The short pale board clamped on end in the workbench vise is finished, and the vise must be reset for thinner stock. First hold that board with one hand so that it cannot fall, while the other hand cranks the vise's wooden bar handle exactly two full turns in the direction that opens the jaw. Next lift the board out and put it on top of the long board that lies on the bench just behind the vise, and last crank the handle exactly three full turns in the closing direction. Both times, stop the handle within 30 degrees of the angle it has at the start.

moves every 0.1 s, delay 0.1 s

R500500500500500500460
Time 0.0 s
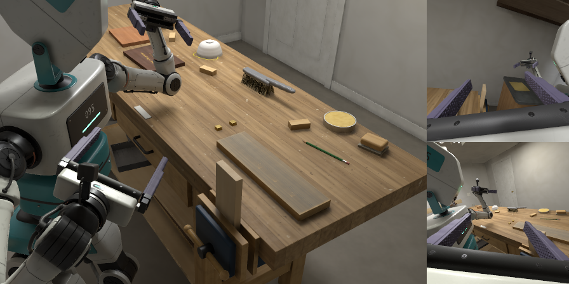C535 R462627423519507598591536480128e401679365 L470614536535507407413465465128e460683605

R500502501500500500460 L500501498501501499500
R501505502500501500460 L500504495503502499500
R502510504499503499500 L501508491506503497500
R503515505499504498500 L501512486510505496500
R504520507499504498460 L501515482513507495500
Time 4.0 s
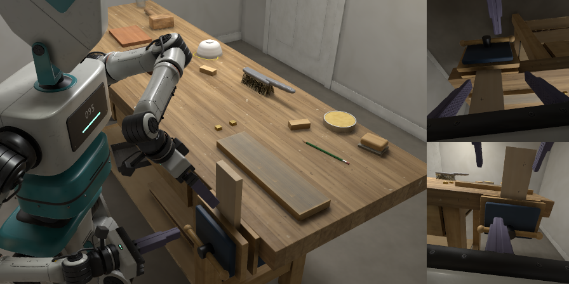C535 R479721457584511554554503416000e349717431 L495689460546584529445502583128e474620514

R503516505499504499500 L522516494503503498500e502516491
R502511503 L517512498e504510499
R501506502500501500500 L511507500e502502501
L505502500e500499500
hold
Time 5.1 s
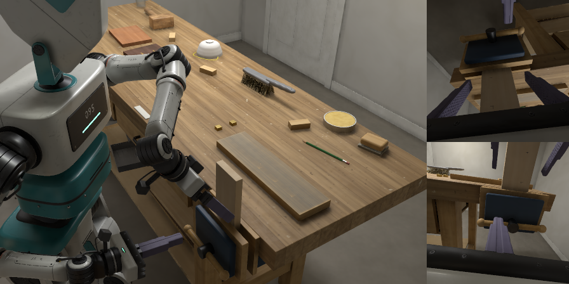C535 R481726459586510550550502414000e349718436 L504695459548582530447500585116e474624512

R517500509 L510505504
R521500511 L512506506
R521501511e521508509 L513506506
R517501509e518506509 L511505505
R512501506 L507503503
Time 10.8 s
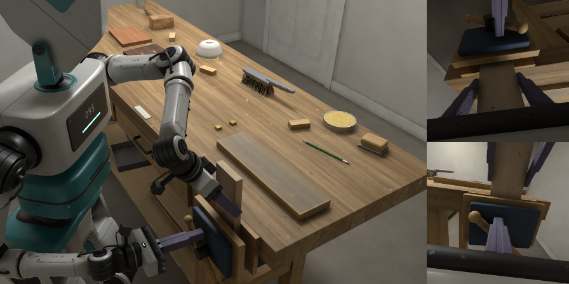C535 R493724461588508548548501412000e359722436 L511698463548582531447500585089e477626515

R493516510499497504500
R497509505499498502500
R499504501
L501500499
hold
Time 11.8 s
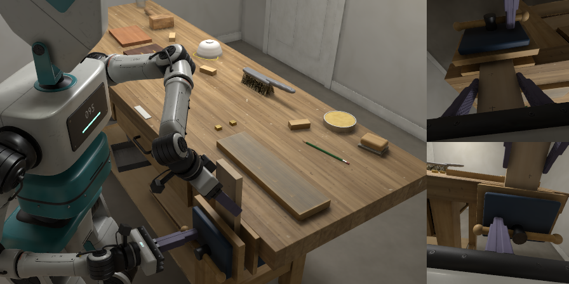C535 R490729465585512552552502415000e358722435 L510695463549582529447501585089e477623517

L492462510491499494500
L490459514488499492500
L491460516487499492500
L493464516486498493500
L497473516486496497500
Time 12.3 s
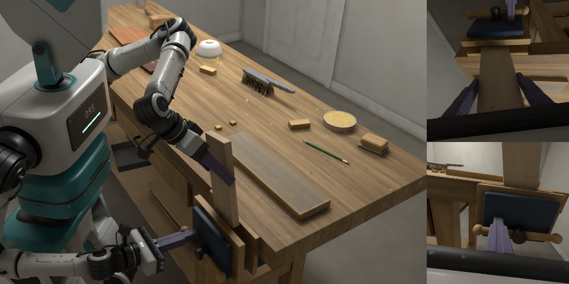C535 R490729465585512552552502414000e358722435 L506673470560579510448529580089e477609536

L501484515486494500500
L506495514486492503500
L510502513486492505500
L511505513487491506500
L511504512487491505500
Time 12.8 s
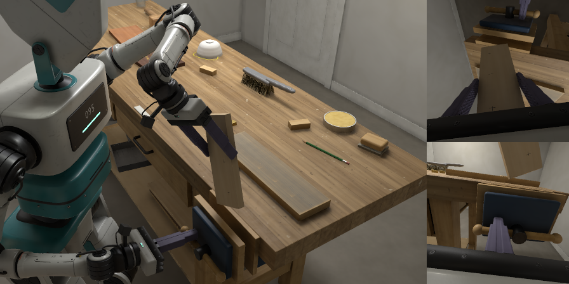C535 R490729465585512551552502414000e358722435 L509670478555583497435545562089e481611555

L511504511486491505500
L511504512486491506500
L511504513486491506500
L511503513486491505500
L511503512486491505500
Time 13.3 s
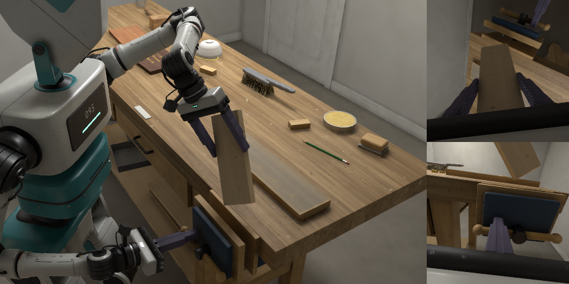C535 R490729465585512552552502414000e358722435 L515672484548586484423550539089e482619571

L511503512486491506500
L512504512486492506500
L512505512486492506500
R501498499500501500500 L511507512486491505500
R502495498501501499500 L511509512486491505500e491516527
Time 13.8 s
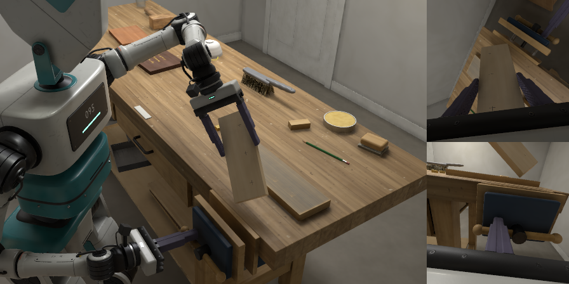C535 R490729465585513551551502414000e358722436 L522676491542584466412547509089e480629587

R503490495501501497500 L511510512486491506500e490516526
R505487492501502497500 L512511512485491506500e489517525
R507486488501504497500 L512512512485491505500e488518524
R509486485501505496500 L512513513486491506500e488519522
R511489483501505497500 L512512512486491506500
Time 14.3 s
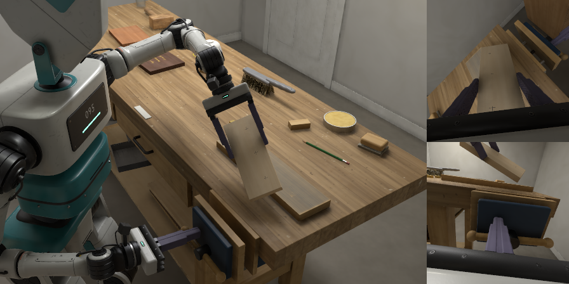C535 R494722460588507547547501412000e360722436 L528683498540577451408535482089e474639600

R512493482500505498500 L512511512486491506500
R512497481499506499500 L512511512486492505500
R512500480499506500500e508502505 L512512513486492505500
R512505481499506501500 L512512513486491506500
R511509482498506501500 L513511513486491506500
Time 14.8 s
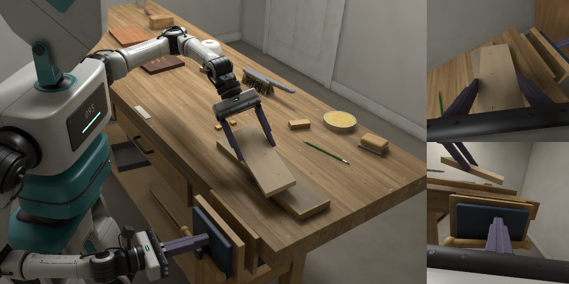C535 R500721449593506537537500407000e364724437 L535690504541567438410517459089e467647609

R509510486498505502500 L512510512487492505500
R507511489499503503500 L510509511488493504500
R504509492499502502500 L508506508491494503500
R502506495499502501500 L505503505495496502500
R501503498 L502501502498498501500
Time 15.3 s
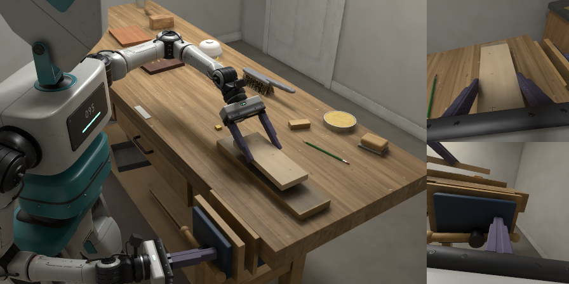C535 R504726444594510532532498405000e367724437 L540694509544558431415502447089e462652613

hold
R500500500
hold
L499499500499501500500
hold
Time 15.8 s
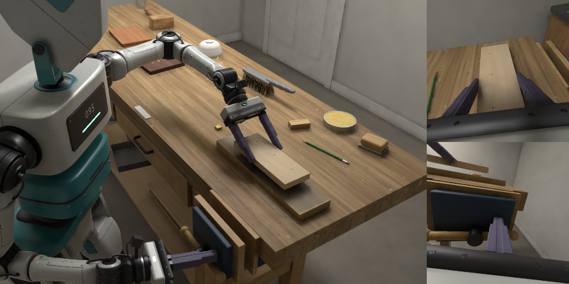C535 R504726443594510531531498405000e367724438 L540694509544557431415500447089e462652613

L500500500
L500503500
L500507500
L500510500
L499509500
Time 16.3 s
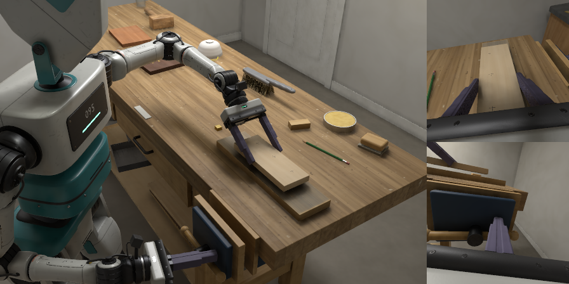C535 R504726443594510531531498405000e367724438 L541698510544557430415500447089e462653613

L499507500
L499504500
hold
L500500500
hold
hold
L500501500500500500538
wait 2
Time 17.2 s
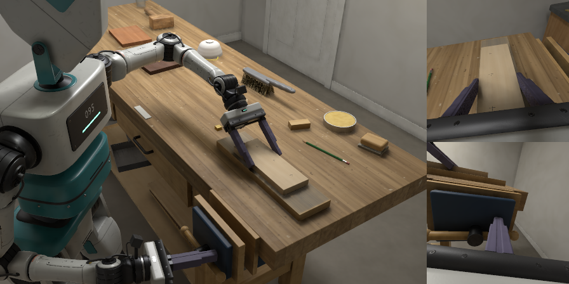C535 R504726444594510531531498405000e367724438 L540699509543557430415500447089e462654613

hold
hold
hold
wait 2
L499498501
L498493504
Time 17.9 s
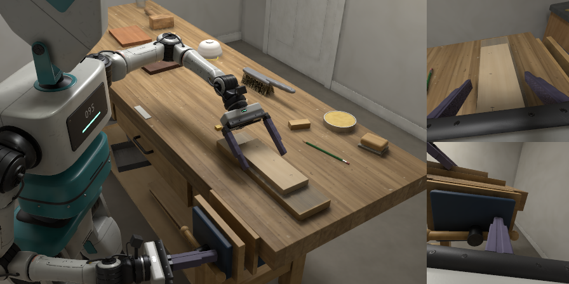C535 R504726443594510531531498405000e367724438 L540700510543557430415500447127e462654613

L495486508
L492479513
L490472516
L489469518
L488469517
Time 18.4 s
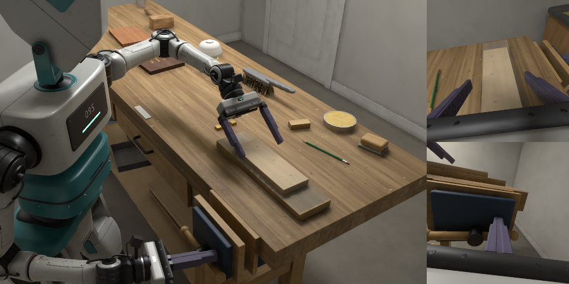C535 R504726443594510531531498405000e367724438 L536687517544557430415500447127e455650619

L489471516
L491476514
L495484510
L497491505
hold
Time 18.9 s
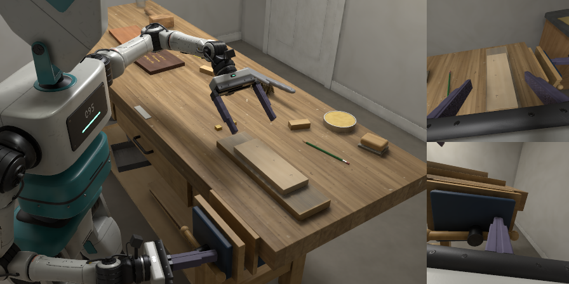C535 R504726443594510531531498405000e367724438 L532676523544557430415500447127e449649622

hold
hold
hold
R502506497499501502500
R503513495499501503500
R503522496498501505500
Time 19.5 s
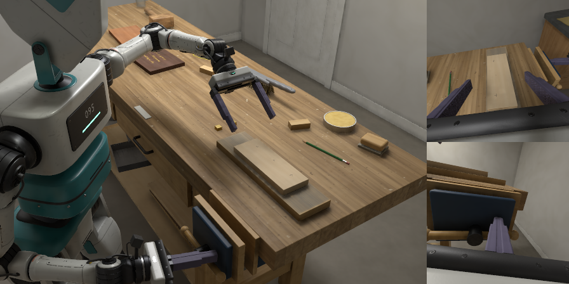C535 R505729442594513530531498405000e368725438 L532676523543557430415500447127e449648622

R501531498497501507500
R496540507497499510500
R489542517497496511500
R482533529498492508500e491498504
R477518538500489505500e488497502
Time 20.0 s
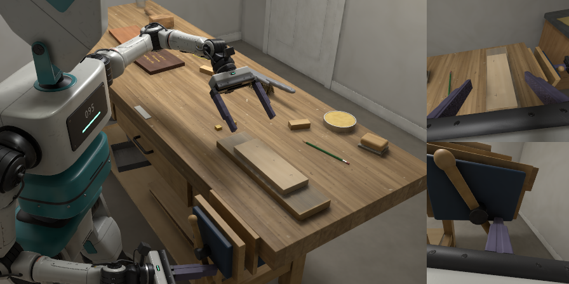C535 R502745447591527533534498406000e366724439 L532676523543557430415500447127e449649622

R476499540502488501500
R477483538504489497500
R483467529506492493500
R491456517506495491500
R501453501506499490500e498499499
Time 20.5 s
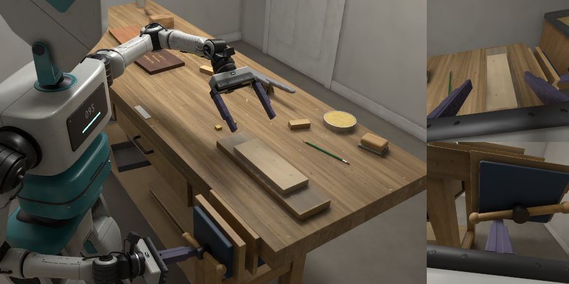C535 R491738465584521550550502414000e359722437 L532676523543557430415500447127e449649622

R510455488505503490500
R518465474503507491500
R524478464501511494500
R526497460499512499500
R525513461497512502500
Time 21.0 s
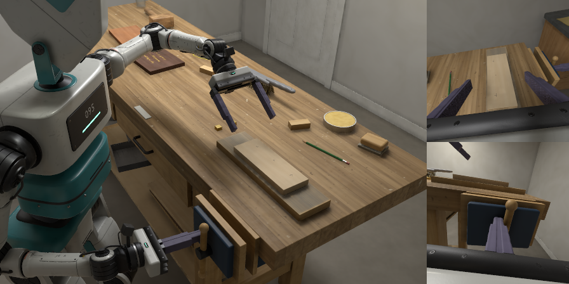C535 R499721454591506541541500409000e365724438 L532676523543557430415500447127e449648622

R519531469495510506500
R512543480495506510500
R502547495496502511500e506501508
R493546510497498511500
R484538525498493510500
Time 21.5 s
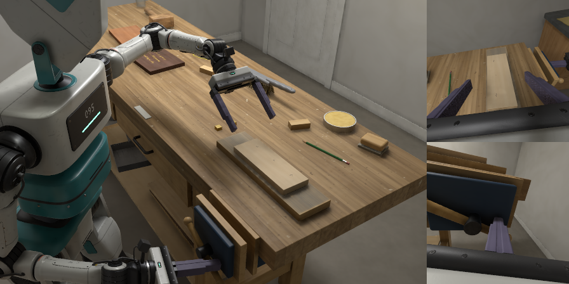C535 R505739444593521530531498405000e369725440 L532676523544557430415500447127e449648622

R479526535499490507500
R476508539501489503500
R475492541503488499500
R480473534505490495500
R487460524506493492500e489497498
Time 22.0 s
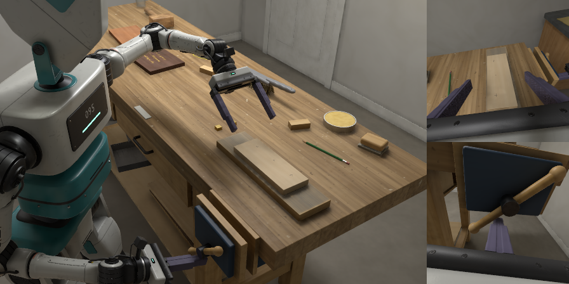C535 R493743463584525547549502413000e362723439 L532676523543557430415500447127e449649622

R496454509506497490500e495499500
R505453495505501489500e501500500
R515459480504506490500
R522471468502509493500
R525489462500511496500
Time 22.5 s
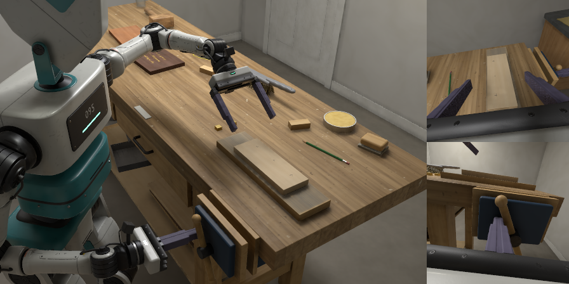C535 R497722459589507545545501411000e363723439 L532676523543557430415500447127e449649622

R526505460498512500500
R522523465496511505500
R516537474495508508500
R507546488495504510500
R498548502496500512500e503500508
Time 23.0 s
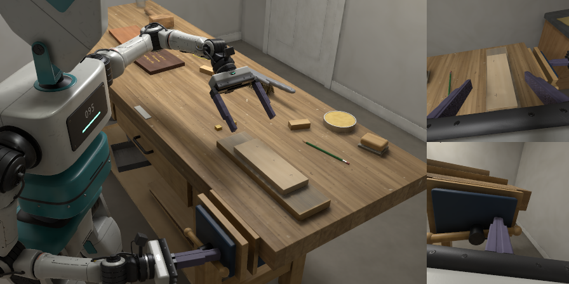C535 R507734444594516530531498405000e370725439 L532676523544557430415500447127e449649622

R488545517497496512500e496499510
R481534530498492509500
R476517538500489505500
R476499541502489501500
R477482538504489497500
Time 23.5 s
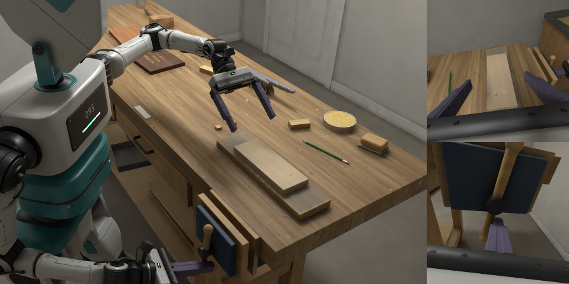C535 R498747459586529542544500410000e365724441 L532676523543557430415500447127e449649622

R483466530506491493500
R492456516506495490500e492497499
R500452502506499489500
R510455487505504490500
R518465474503508492500
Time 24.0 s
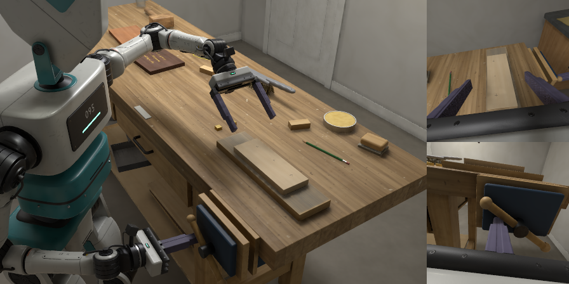C535 R494728466586512550550502414000e362723440 L532676523543557430415500447127e449649622

R524480464501510494500
R525496461499511498500
R523509464497511501500
R517519472497509504500
R511520482498506504500
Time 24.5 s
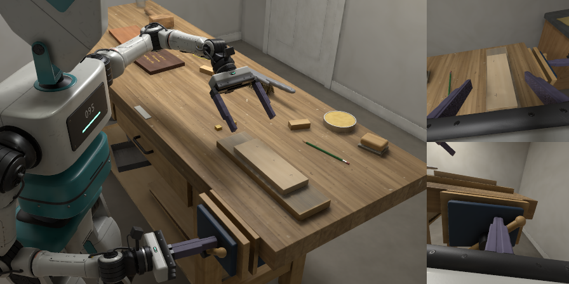C535 R506725447594509533533499406000e370725440 L532676523544557430415500447127e449648622

R506515490498503504500
R502509496
R500504499
hold
hold
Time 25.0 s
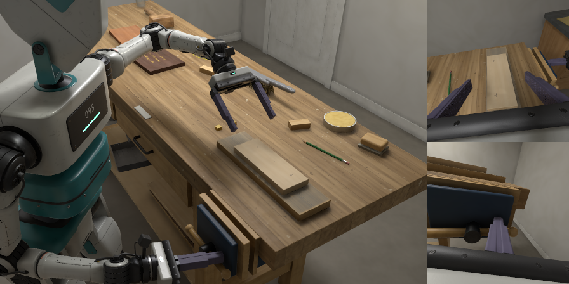C535 R508729444595512530530498405000e371725441 L532676523543557430415500447127e449649622

R494500498500500500500
R487497495e488498499
R477492491500499499500e479495495
R470487490501499498540e471492491
R465482492501499498540e466489492
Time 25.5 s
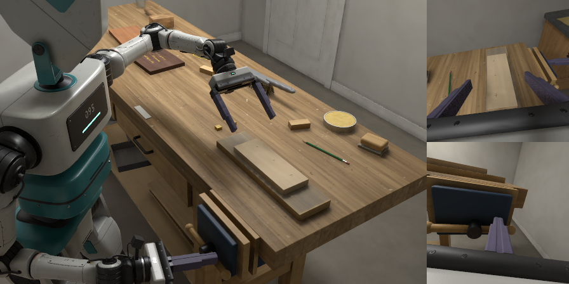C535 R499726441594512531531498405000e362723438 L532676523543557430415500447127e449649622

R464477494501499498540e466487496
R466475498501499498540e469486500
R471477501500499499540
R480482502500500500540
R487488501500500500540
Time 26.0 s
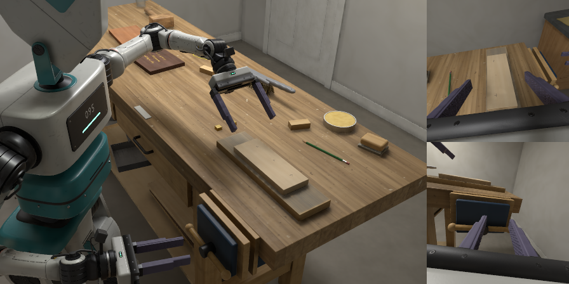C535 R483715440594510532532498405075e346716439 L532676523543557430415500447127e449649622

R494494501500500499540
R499498500500500499524
hold
R500500500
hold
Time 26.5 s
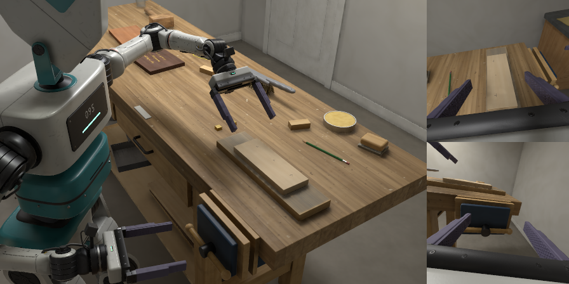C535 R480713440594509532532498405128e345715439 L532676523543557430415500447127e449649622

hold
hold
hold
hold
hold
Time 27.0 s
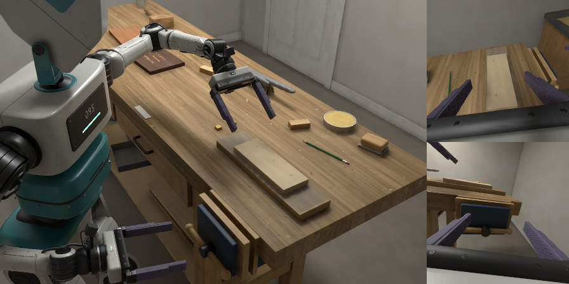C535 R480713440594509532532498405128e345715439 L532676523543557430415500447127e449649622

hold
hold
hold
hold
hold
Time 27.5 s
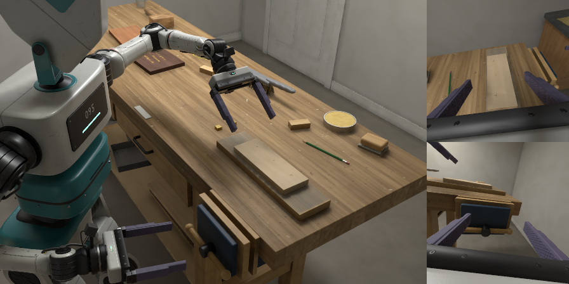C535 R480713440594509532532498405128e345715439 L532676523543557430415500447127e449649622

done
